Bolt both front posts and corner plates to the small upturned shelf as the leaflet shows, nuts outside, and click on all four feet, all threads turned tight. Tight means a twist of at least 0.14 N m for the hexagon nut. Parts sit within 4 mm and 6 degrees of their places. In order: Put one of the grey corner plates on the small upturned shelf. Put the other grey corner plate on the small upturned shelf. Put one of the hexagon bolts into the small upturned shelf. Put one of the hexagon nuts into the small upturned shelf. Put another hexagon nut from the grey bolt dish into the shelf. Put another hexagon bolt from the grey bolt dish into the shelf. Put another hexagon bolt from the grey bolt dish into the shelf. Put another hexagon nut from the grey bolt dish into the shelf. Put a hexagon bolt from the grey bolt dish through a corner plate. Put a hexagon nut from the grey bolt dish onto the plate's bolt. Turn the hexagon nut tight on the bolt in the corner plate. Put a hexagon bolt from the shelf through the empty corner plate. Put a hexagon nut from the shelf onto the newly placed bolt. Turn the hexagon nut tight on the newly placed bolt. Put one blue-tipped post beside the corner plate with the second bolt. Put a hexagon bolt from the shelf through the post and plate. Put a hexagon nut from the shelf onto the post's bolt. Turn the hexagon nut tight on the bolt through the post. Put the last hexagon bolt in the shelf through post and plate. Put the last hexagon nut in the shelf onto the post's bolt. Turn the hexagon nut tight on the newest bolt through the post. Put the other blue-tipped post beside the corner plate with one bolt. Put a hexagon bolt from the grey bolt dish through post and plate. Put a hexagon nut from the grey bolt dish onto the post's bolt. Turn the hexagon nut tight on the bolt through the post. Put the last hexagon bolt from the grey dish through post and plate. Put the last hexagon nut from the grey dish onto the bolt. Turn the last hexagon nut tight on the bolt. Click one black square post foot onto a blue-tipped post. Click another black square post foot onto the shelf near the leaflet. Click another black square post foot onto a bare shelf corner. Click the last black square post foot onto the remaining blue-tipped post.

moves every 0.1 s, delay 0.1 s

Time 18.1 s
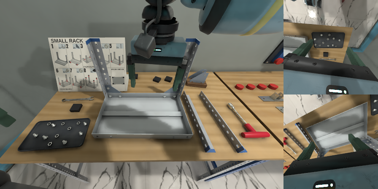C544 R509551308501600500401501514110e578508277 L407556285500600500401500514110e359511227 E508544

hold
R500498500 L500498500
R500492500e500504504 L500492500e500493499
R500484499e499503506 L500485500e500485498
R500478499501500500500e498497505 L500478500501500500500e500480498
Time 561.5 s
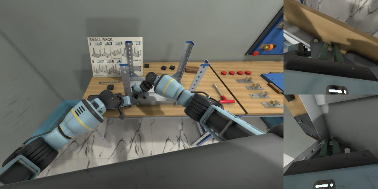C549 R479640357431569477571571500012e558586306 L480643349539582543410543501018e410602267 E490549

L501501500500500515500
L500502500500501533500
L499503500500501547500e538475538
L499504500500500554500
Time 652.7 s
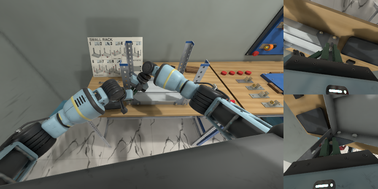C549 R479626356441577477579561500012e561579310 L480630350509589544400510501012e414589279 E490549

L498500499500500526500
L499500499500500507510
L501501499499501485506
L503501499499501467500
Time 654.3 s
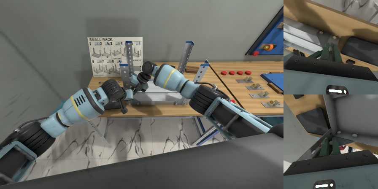C549 R479626356441577477579561500012e561579310 L480630350510589544401510501012e413588280 E490549

L498501499499501526500
L500501499499501506510
L501502499499501484506
L502501500500500467500
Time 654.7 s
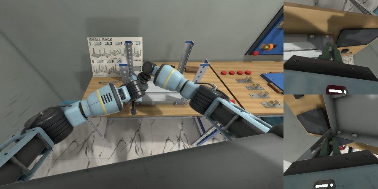C549 R478626356440577477579562500012e561579310 L479629350474586544404471501018e426582286 E490549

L502500500500500454500e449525469
L503499500500500447500
L503498500500500449500
L501497500501500457500
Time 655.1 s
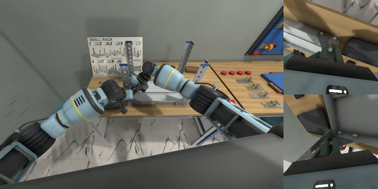C549 R479626356440577477579562500012e562579310 L481630349529585543405532501018e408592274 E490549

L500498501501500474500
L500500501500500494482
L501501500500500516500
L500502499500500533500e514477529
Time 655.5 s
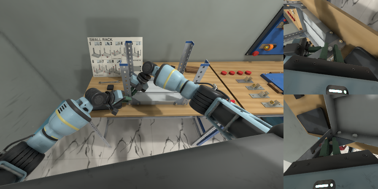C549 R479626356440577477579561500012e562579310 L481629350560568543425566501015e402599265 E490549

L499503499500500546500
L498503499500500553500
L497502499500500552500
L497500499500500544500
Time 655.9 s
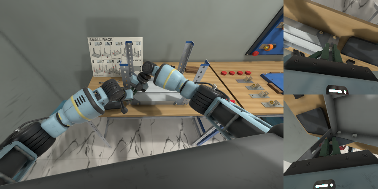C549 R479626356441577477579561500012e561579310 L480630350510589544401510501012e414588279 E490549

L498500499500501526500
L500500499499501506510
L501501499499501485506e480504494
L502501500500500467500
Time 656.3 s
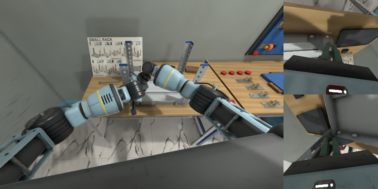C549 R478626356440577477579561500012e561579310 L479630350474586544404471501016e427583286 E490549

L503500500500500453500
L503499500500500447500
L503498500500500449500e460529458
L501497500501500457500
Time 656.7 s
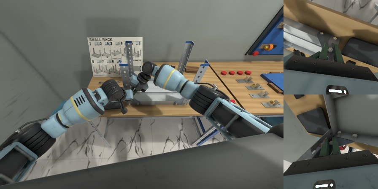C549 R479626356440577477579562500012e561579310 L481630350529586543405532501018e408592274 E490549

L500497501501500474500
hold
hold
hold
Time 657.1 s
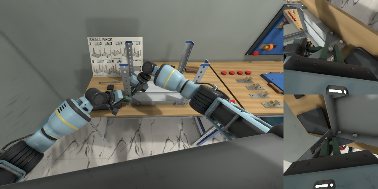C549 R479626356440577477579561500012e562579310 L481629350561567543426567501018e401599265 E490549

hold
hold
L500501500500500513500
L499502499500500526500
L499501500500500536500
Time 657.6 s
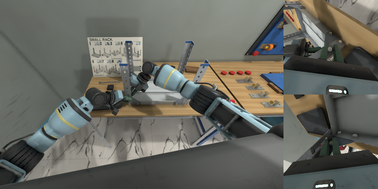C549 R479626356440577477579561500012e562579310 L481630349556571543421562501018e402598266 E490549

L497502500500500541500
L497499501500499539500
L497499500500499533500
L498499500500500519500
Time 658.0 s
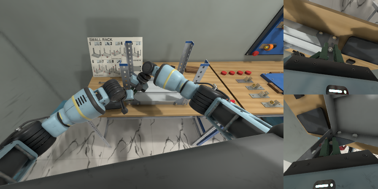C549 R478626356440577477579561500012e561579310 L480630350511589544401511501018e413588279 E490549

L499500500500500509482
L498502499499500515500
L499501499500500524500e530485515
L500500500500500519500
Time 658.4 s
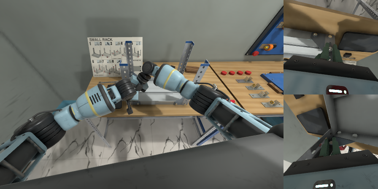C549 R479626356440577477579561500012e562579310 L479630350487589544401485501013e422584284 E490549

L500500500500500504505
L501501499500501483500
L502501499499501466500
L503501500499500453500
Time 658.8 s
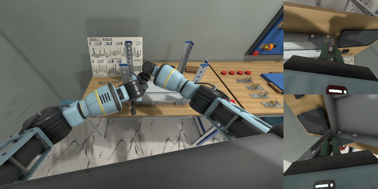C549 R478626356440577477579562500012e561579310 L479630350481588544402479501018e423583285 E490549

L504499500500500447500e450531459
L503498500501500449500e460529457
L502496501501500456500
L500497501501499473500
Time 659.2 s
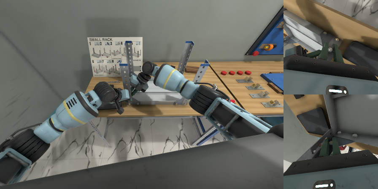C549 R479626356440577477579561500012e562579310 L481630349543579543412547501018e404595270 E490549

L499500501500499493483
L501501500500501515500
L499502500500501533500
L498503500500500546500
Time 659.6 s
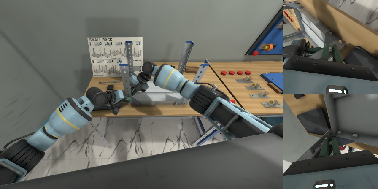C549 R479626356440577477579561500012e561579310 L481630350554573543419559501013e402597267 E490549

L498502500500500553500
L497501500500500552500e551469539
L497500500500500543500
L498499500500501526500
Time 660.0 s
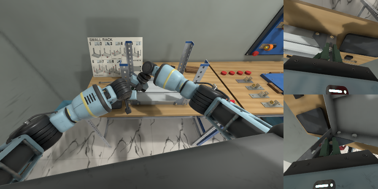C549 R479626356441577477579561500012e561579310 L479630350493590544400492500012e419585283 E490549

L500499500500501507510
L501500499500501484506
L502501499500500466500
L502501500500500453500e447525468
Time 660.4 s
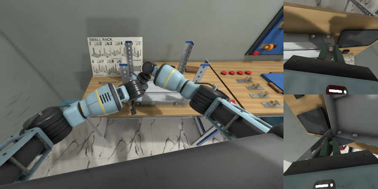C549 R478626356440577477579562500012e561579309 L479629350481588544402479501019e423583285 E490549

L503500500500500447500
L503498500500500449500
L502497500501500457500
L500497501501500474500
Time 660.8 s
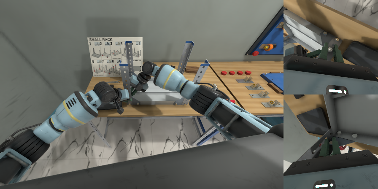C549 R479626356440577477579561500012e562579310 L481630349544579543412548501018e404595270 E490549

L499500501501500493482
L501501500500500515500
L500503499499500534500
L499503499500500547500e529469542
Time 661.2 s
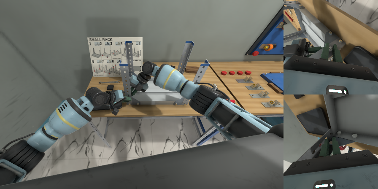C549 R479626356440577477579561500012e562579310 L481630350554572543420560501013e402597267 E490549

L498503499500500553500
L497502499500500551500
L497501499500501544500
L498500499500501526500
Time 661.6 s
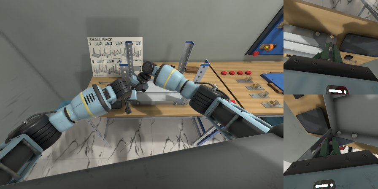C549 R479626356441577477579561500012e561579310 L479629350493589544400492500012e419585283 E490549

L500500499499501507510
L501501499499500485506e481505493
L502501500500500467500
L502501500500500453500
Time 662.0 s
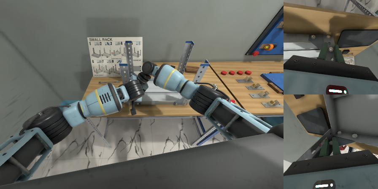C549 R478626356440577477579562500012e561579309 L479630350481588544402478501019e424583286 E490549

L503500499500501446500e449531458
L503498500500500449500
L502496501501500457500
L501498501501500474500
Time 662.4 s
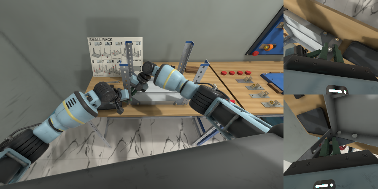C549 R479626356440577477579561500012e561579310 L481630350544579543412548501018e404594270 E490549

L499500501500499493482
L500501500500500515500
L500502499500501533500
L499503499500500547500
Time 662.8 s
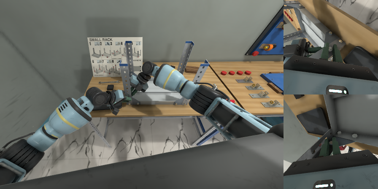C549 R479626356440577477579561500012e561579310 L481630350554572543420560501013e402597267 E490549

L498503499500500554500e545466545
L497502500500500552500
L497501500500500543500
L498500499500501526500
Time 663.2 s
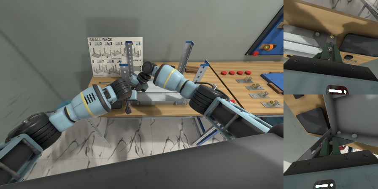C549 R479627356441577477579561500012e561579310 L479630350493589544400492500012e419584284 E490549

L499500499500501507510
L501501499499501485506
L502501500499500467500e459516482
L503501500500500453500
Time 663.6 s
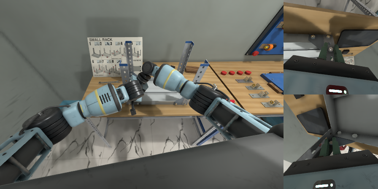C549 R478626356440577477579562500012e561579310 L479630350481588544402478501018e423583286 E490549

L504499500500500446500
L503497500500500449500e460529457
L501497501501500457500
L500498501501500474500
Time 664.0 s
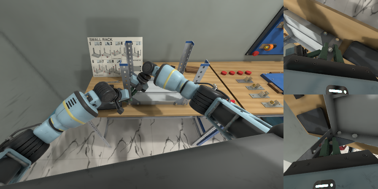C549 R479626356440577477579561500012e562579310 L481630349544579543412548501018e404594270 E490549

hold
hold
L500501500
hold
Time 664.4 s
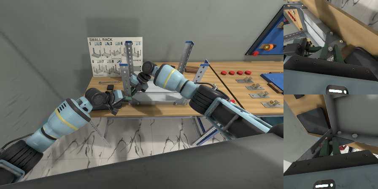C549 R478626356440577477579562500012e561579310 L481629350561567543426567501018e401598265 E490549

hold
L500501500500500513500
L499502499500500528500
L499501500500500538500
L498501500500500542500
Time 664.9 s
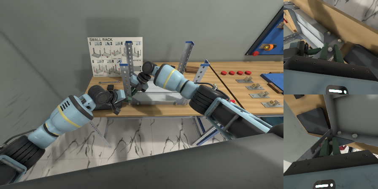C549 R479626356440577477579561500012e561579310 L481630350547577543414551501018e403595269 E490549

L497500501500499541500
L496500500500499535500
L498499500500500521500
L499499500500500509482e510491508
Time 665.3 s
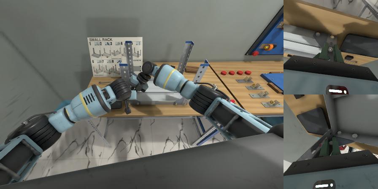C549 R478626356440577477579562500012e561579310 L479630350497590544400496501018e417586282 E490549

L498500500500500513500
L498500499500500520500
L500500499500500515500
L500501499499500503506
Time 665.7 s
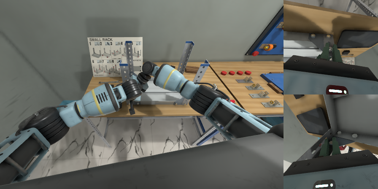C549 R479626356440577477579561500012e561579310 L479629350477586545403474500012e425581286 E490549

L501501499499501484500
L503501500500501466500
L503501500500500453500e447526468
L503500500500500446500
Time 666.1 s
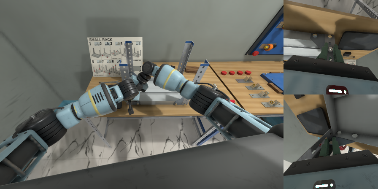C549 R478626356440577477579562500012e561579310 L479630350494590544400493501019e418585283 E490549

L503498500500500448500
L501496501500500456500
L500497501501499474500
L499499501501499493482
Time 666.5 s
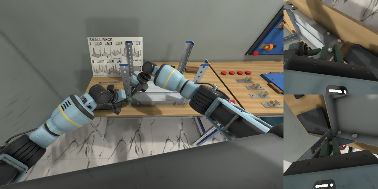C549 R479626356440577477579561500012e562579310 L481630349555572542420560501018e402597267 E490549

L501501500500500515500
L500502500500501533500e514477530
L499503500500501547500
L497503500500500553500
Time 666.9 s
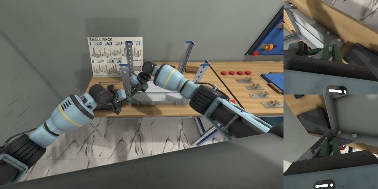C549 R479626356440577477579561500012e562579310 L481630350543579543412547501013e404594271 E490549

L497502500500500551500
L497501500500500543500
L498500500500500526500
L499500500500501507510
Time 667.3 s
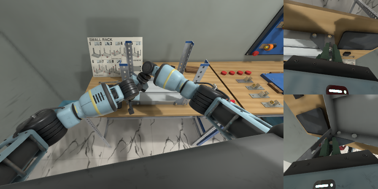C549 R479626356441577477579561500012e561579310 L479629350480587544403477500012e424582286 E490549

L501501499500501485506e479504493
L502501499500500467500
L503500500499500453500
L504500500499501446500
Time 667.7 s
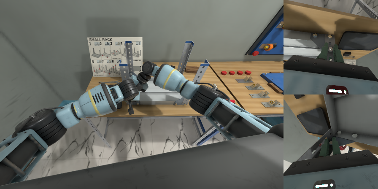C549 R478626356440577477579562500012e561579310 L479630350494589544400493501018e418584283 E490549

L503498500501500449500e459530457
L501497500501499457500
L500497501501500474500
L500499501501500493482
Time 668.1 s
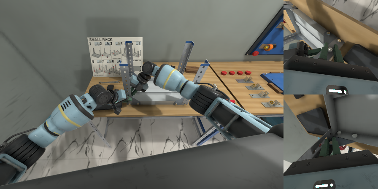C549 R479626356440577477579561500012e561579310 L481630349555572543420560500018e402596267 E490549

L500501500500500515500
L500503499499500533500
L499504499499501547500
L498503499500501554500
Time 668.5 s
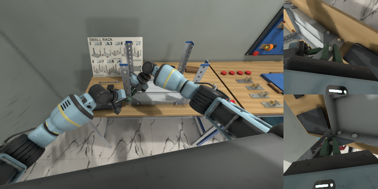C549 R479626356441577477579561500012e561579310 L481630350543579543412547501014e404594271 E490549

L497502499500500552500
L497501499500500543500e550475528
L498500499500500526500
L499500499500501507510
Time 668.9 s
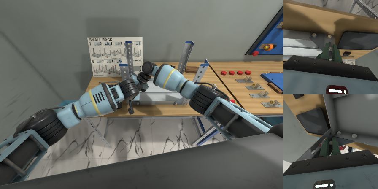C549 R479626356441577477579561500012e561579310 L479630350480587544403477500012e424582286 E490549

L501501499500501485506
L503501499499500467500
L502500500499500453500
L503499500500500447500e448531459
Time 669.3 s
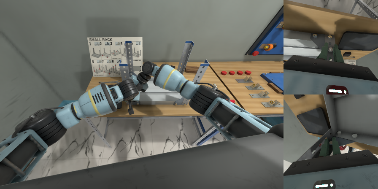C549 R478626356440577477579562500012e561579310 L479630350494590544400493501019e418584283 E490549

L503498500501500449500
L502497501501500457500
L500498501501500474500
L499499501500500493482
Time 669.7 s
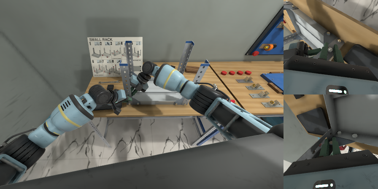C549 R479626356440577477579561500012e562579310 L481630349555572543420561501018e402597267 E490549

L500501500500500515500
L500503499500500533500
L499504499500500547500
L498503499500500554500e546465545
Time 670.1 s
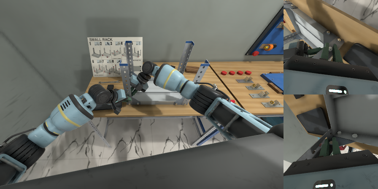C549 R479626356440577477579561500012e562579310 L481629350543579544412548501013e404594270 E490549

L497502499500500552500
L497501499500500544500
L498500499499500526500
L500500499499501507510
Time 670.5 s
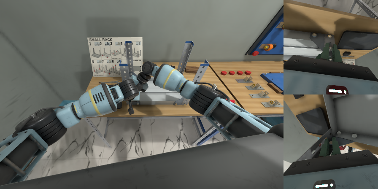C549 R478626356441577477579561500012e561579310 L479630350480587545403477500012e424582286 E490549

L501501499500501485506
L501501500500500467500e457516482
L503501500500500453500
L504499500500500446500
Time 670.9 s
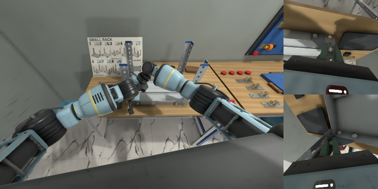C549 R478626356440577477579562500012e561579310 L479630350494590544400493501018e418584283 E490549

L503497500500500449500
L501497501501500457500e474523464
L500498501501500474500
hold
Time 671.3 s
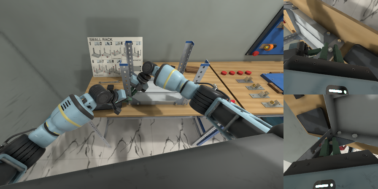C549 R479626356440577477579561500012e562579310 L481630349555572543420560501018e401596267 E490549

L501500500500500498500
hold
hold
hold
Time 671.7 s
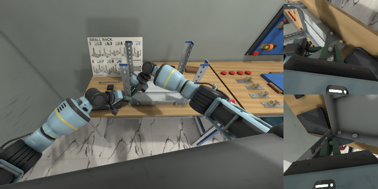C549 R478626356440577477579562500012e561579310 L481629350561566543426567501018e400598265 E490549

L500501500500500514500
L499502500500500528500
L499501500500500538500
L497502500499500543500
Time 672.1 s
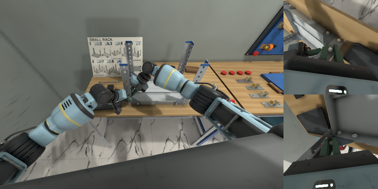C549 R478626356440577477579561500012e561579310 L481630350541580544411545501018e403594270 E490549

L496500500500500541500
L497499500500500535500
L498499500500500521500
L499499500500500509482
